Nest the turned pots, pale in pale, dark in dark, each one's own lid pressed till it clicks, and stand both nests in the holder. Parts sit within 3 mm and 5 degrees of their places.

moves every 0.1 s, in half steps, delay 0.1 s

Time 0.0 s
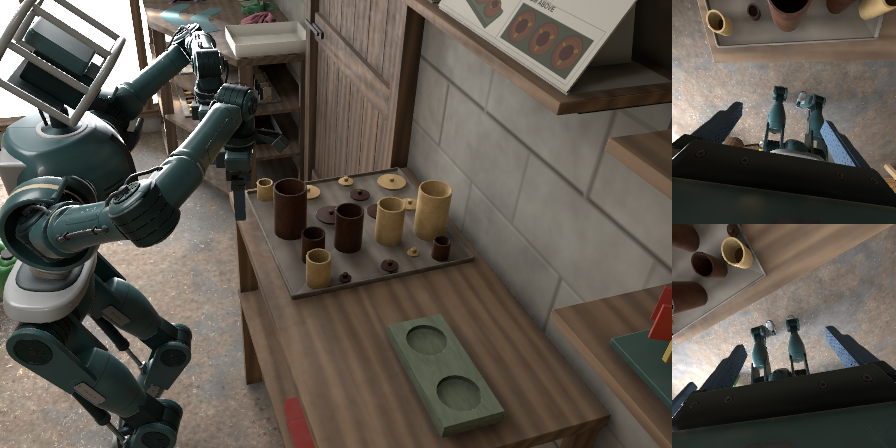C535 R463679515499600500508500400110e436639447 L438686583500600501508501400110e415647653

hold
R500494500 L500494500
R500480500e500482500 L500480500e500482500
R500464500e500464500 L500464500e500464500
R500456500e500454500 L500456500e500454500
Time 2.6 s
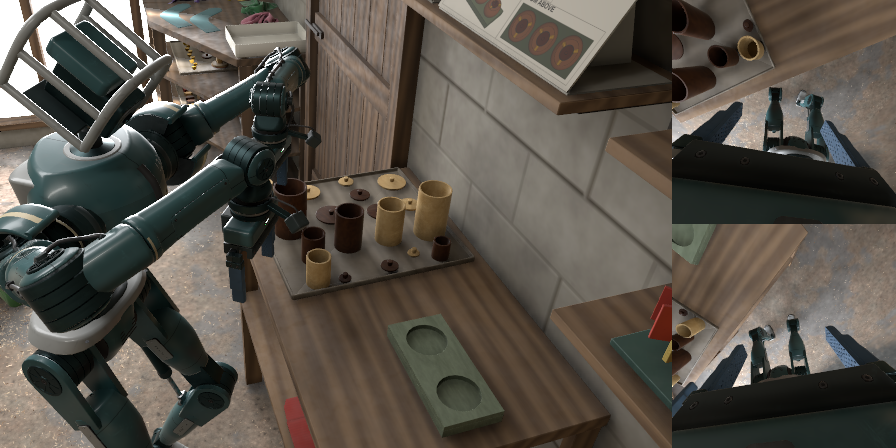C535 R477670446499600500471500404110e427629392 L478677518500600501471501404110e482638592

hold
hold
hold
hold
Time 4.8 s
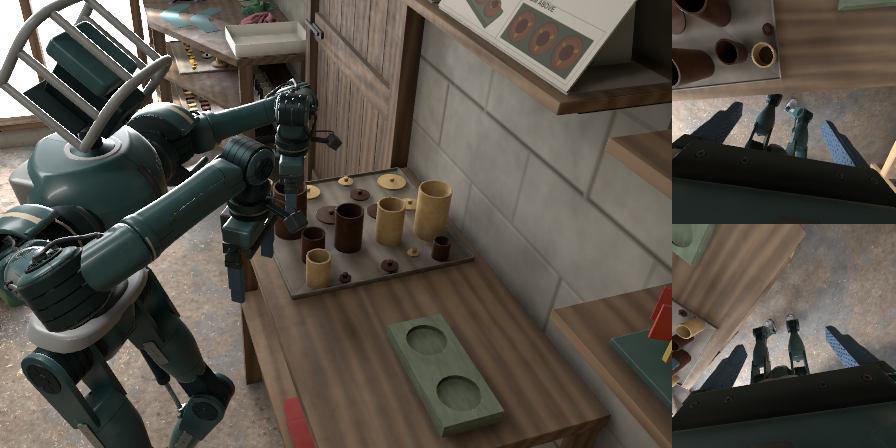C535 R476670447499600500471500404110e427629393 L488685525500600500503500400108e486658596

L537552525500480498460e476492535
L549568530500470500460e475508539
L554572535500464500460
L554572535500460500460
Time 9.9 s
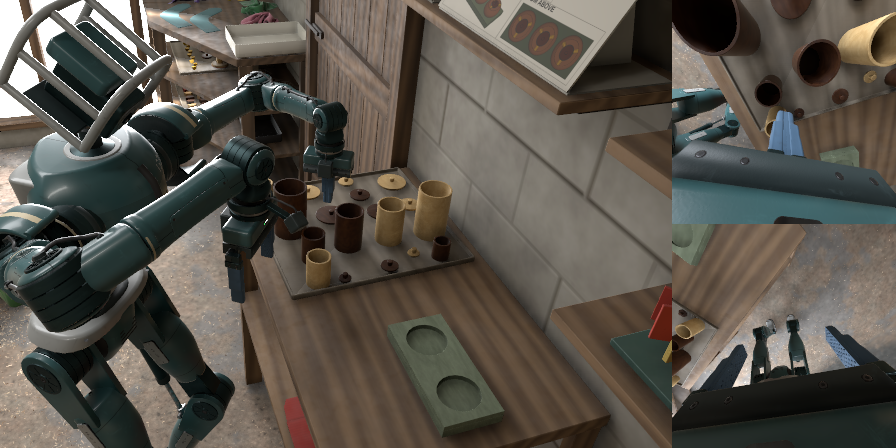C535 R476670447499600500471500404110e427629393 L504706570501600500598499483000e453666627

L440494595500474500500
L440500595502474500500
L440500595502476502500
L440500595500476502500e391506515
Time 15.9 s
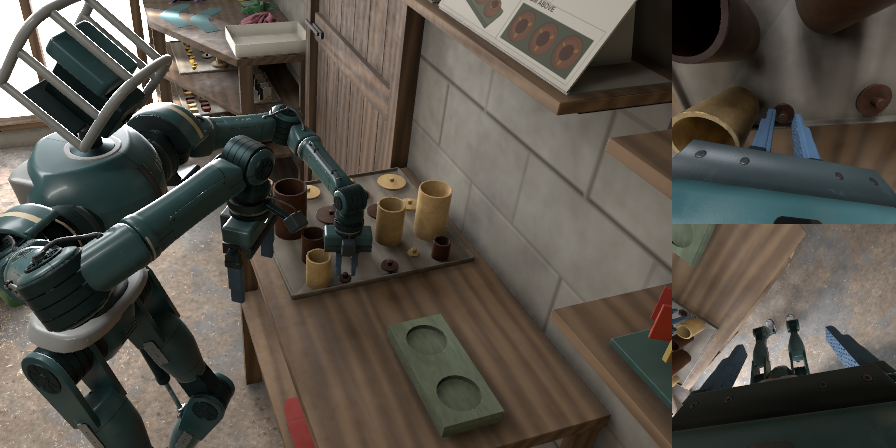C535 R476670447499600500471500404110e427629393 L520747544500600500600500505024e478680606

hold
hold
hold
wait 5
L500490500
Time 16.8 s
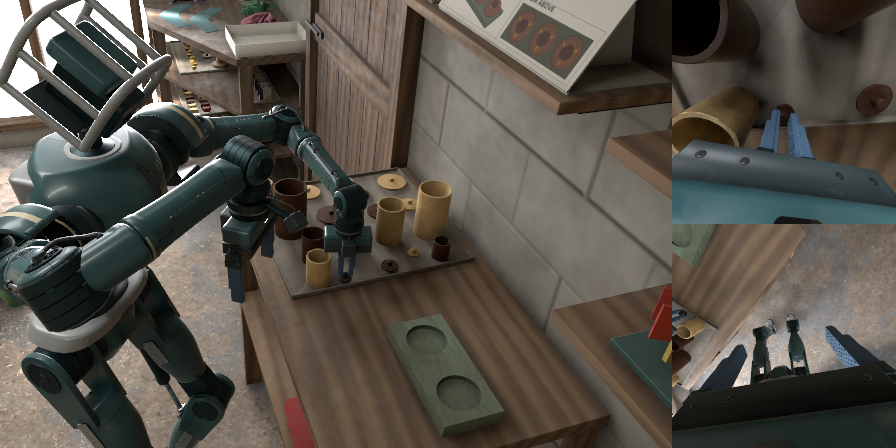C535 R476670447499600500471500404110e427629393 L520747544500600500600500505013e478680606

L500474500498498500500e497484508
L498446502498496500500e497474510
L497416506500494500500e494466513
L495396511500492500500
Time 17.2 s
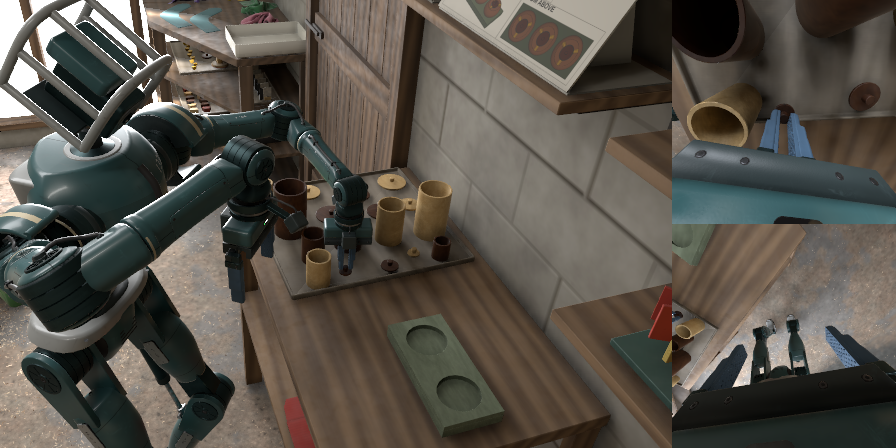C535 R476670447499600500471500404110e427629393 L519737545500600500600500507013e478675608

L490390517500490500500
L480400532500490502500
L467414552500490502500
L455432571500490502500
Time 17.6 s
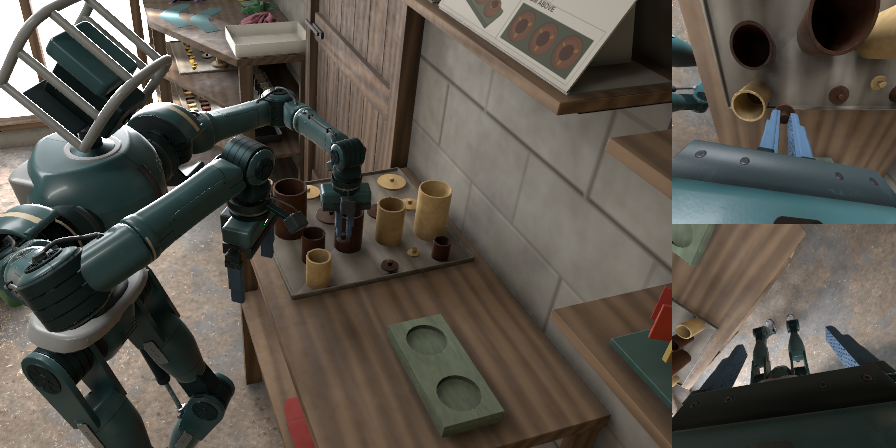C535 R476670447499600500471500404110e427629393 L515716552500600499599500514013e472669614

L448450582502492500500
L445464588502492500500
L443474592500490502500
L440484595500490502500
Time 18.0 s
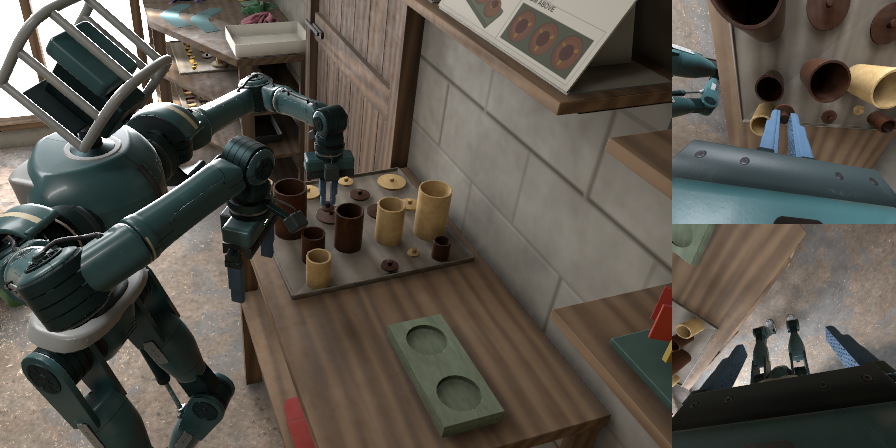C535 R476670447499600500471500404110e427629393 L504708570500600499598500521013e455666626

L440492595500490500500
L440498594502490500500
L440500595502490502500
L440500595502492502500e391500517
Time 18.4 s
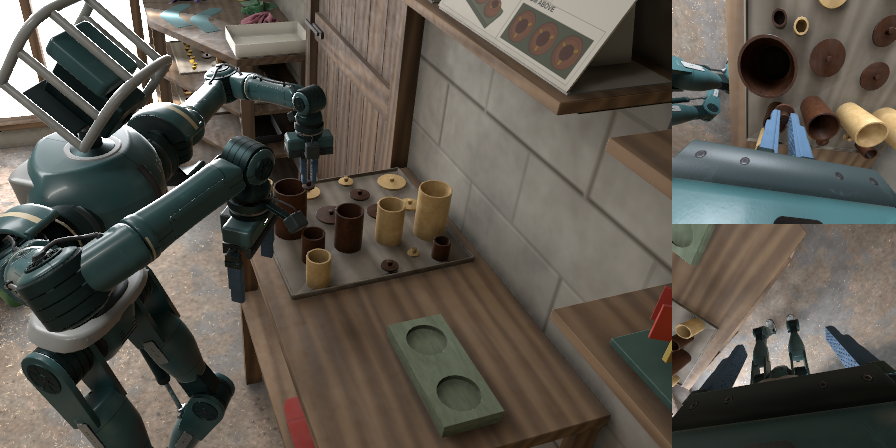C535 R476670447499600500471500404110e427629393 L492707589500600500596500528013e432665634

L440500595500490500500e390506507
L442504594500490500500e395506499
L445510590502490500500e408502493
L457534571502490500500e425500491
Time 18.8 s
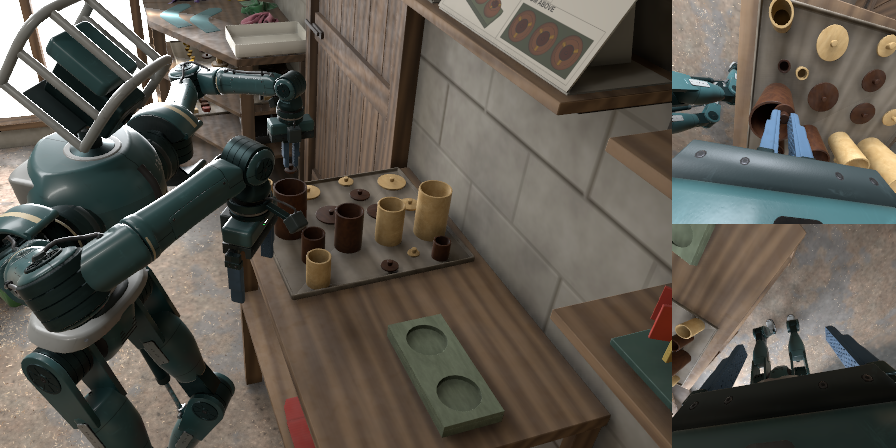C535 R476670447499600500471500404110e427629393 L480708609500600499594500534013e410666634

L472568545500490500500e449500492
L485596522500492502500e476498495
L493606511502492500500e492500499
L497596506502492500500e500500502
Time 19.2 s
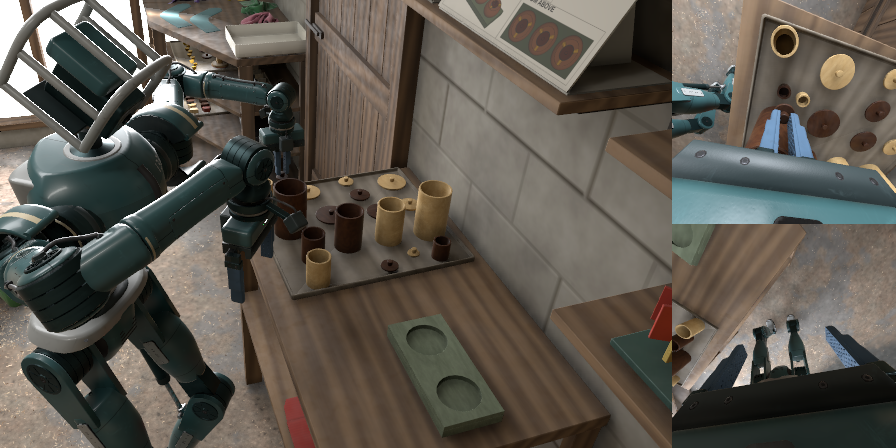C535 R476670447499600500471500404110e427629393 L476726615499600500591501540013e403666633

L498574504500494498500e508500501
L498550502e508504501
L500528500e504502500
L500512500
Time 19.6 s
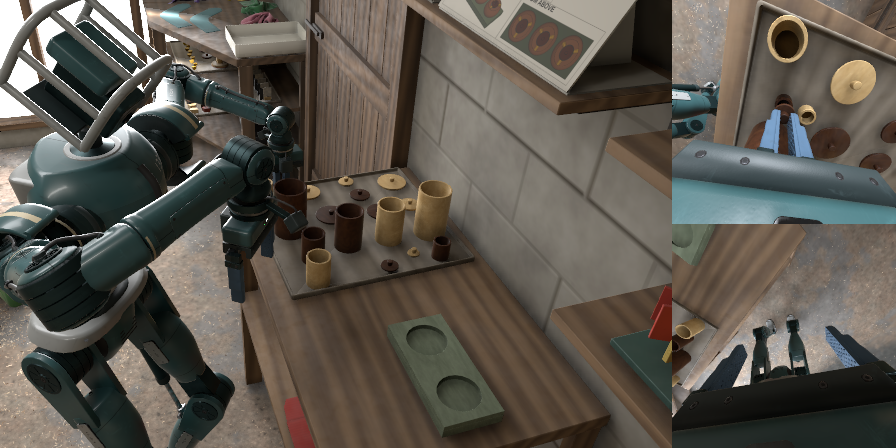C535 R476670447499600500471500404110e427629393 L476737616500600500590500543013e404666633

L500504500500498500500
hold
hold
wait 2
L500510500
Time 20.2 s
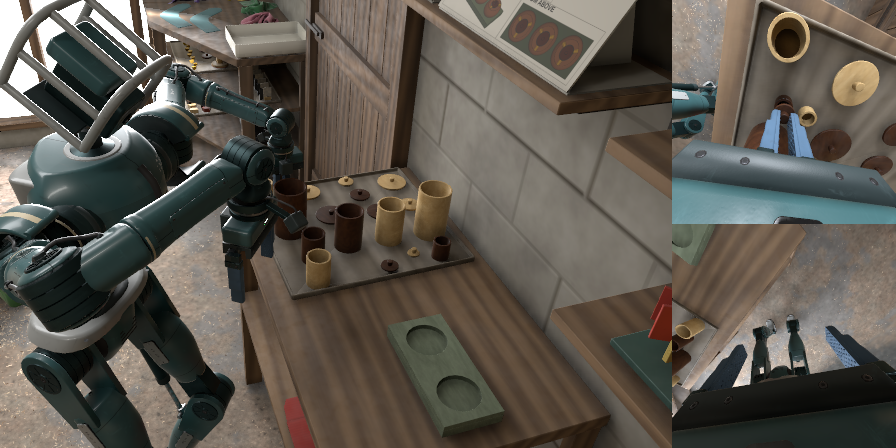C535 R476670447499600500471500404110e427629393 L476738616500600500590500544013e404666633

L500522500
L500526500
L500526498
L500522498
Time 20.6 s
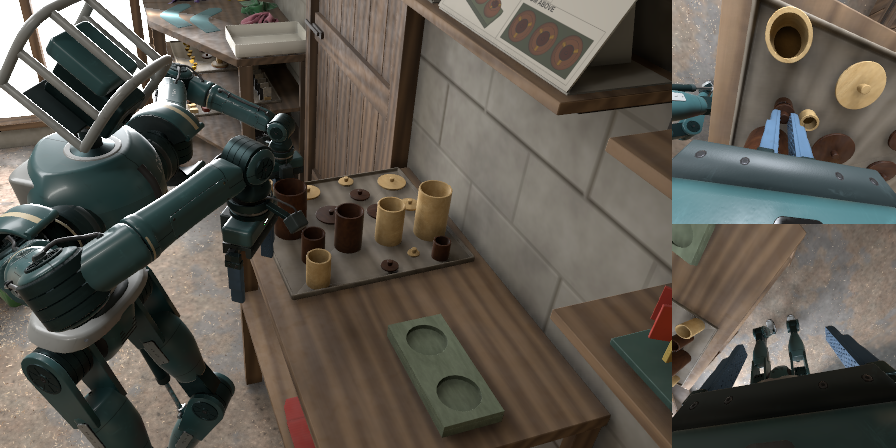C535 R476670447499600500471500404110e427629393 L476743616500600500590500544013e406666633

L500520500
L500516502
L500518502
hold
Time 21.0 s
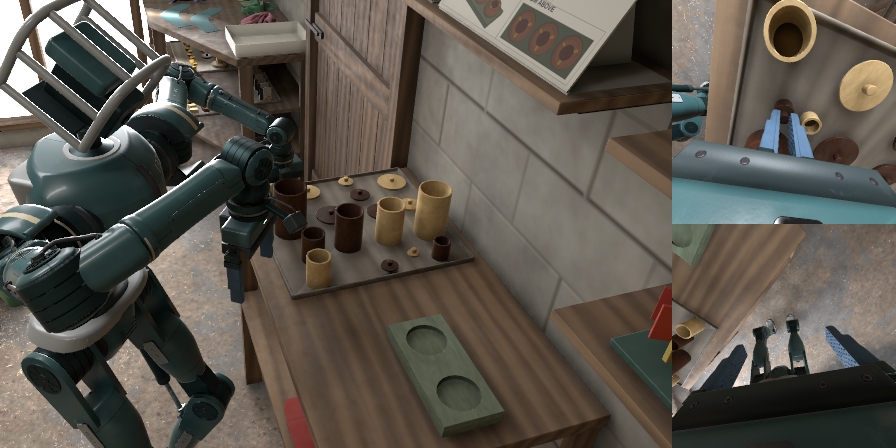C535 R476670447499600500471500404110e427629393 L476745615500600500590500544013e407666634

hold
hold
L498494502
L498470502
L500434500e478504495
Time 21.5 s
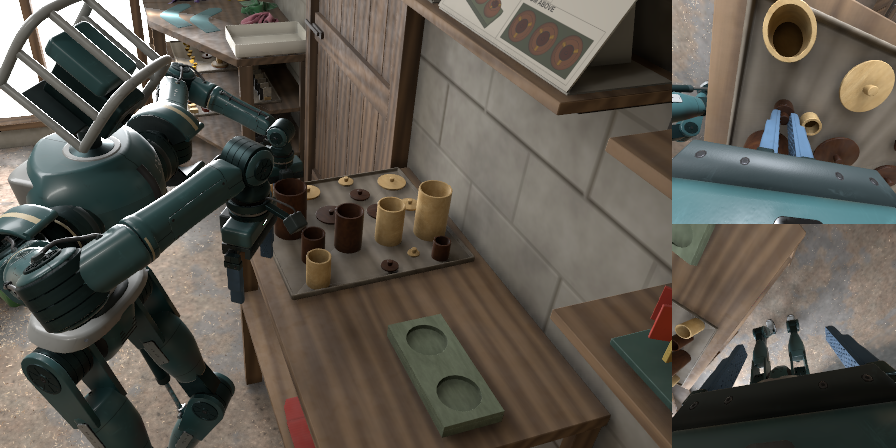C535 R476670447499600500471500404110e427629393 L476744616500600500590500544013e406665633

L500404500
L500392500
Re500500500 L500390500e492498499
Re500500500 L500390500e500502500
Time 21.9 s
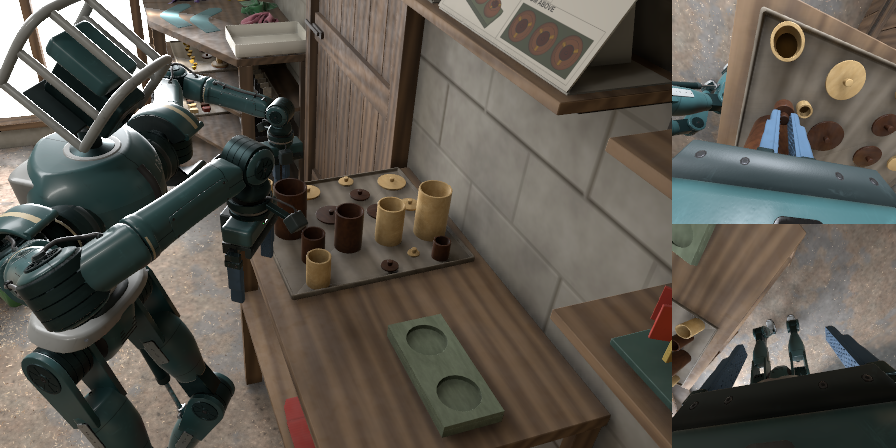C535 R476670447499600500471500404110e427629393 L476725616500600500590500544013e402665633

Re500500500 L498394500e508500501
L498416500e510488501
L500444500e508480501
L502472500e504482500
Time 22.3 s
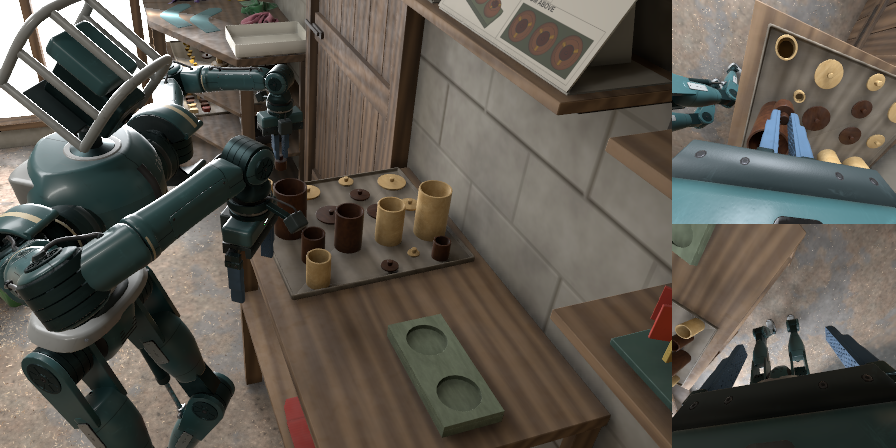C535 R476669447499600500471500404110e427629393 L475705616500600500590500543013e403664633

hold
hold
hold
B501500499
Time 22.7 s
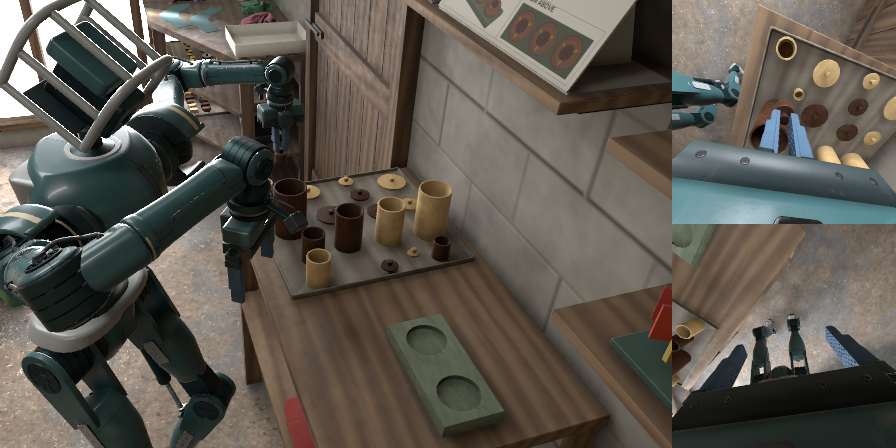C535 R476670447499600500471500404110e427629393 L475703616500600500590500543013e403663633

B507495491
B519486476
B532477461
B540472453
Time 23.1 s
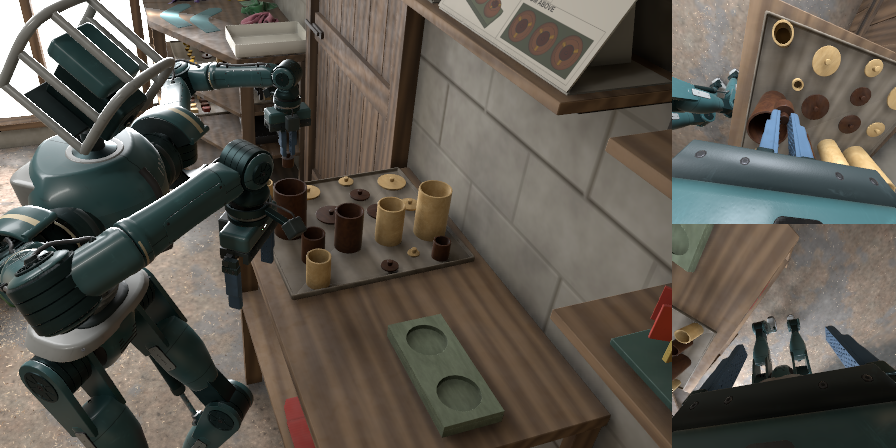C535 R477669436499600500466499406110e425629384 L486703604500600499593500538013e416663625

B540472453
B533477461
B519486476
hold
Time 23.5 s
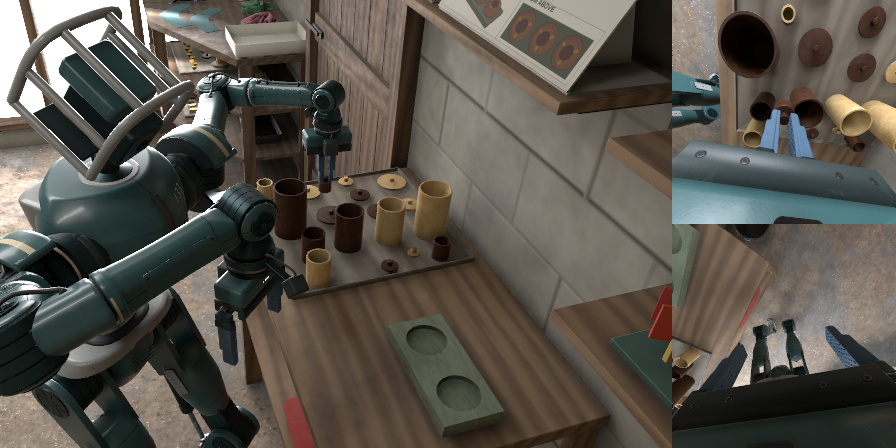C535 R480670412499600501455500411110e421629368 L508703578500600500596500527013e440663608

hold
hold
hold
hold
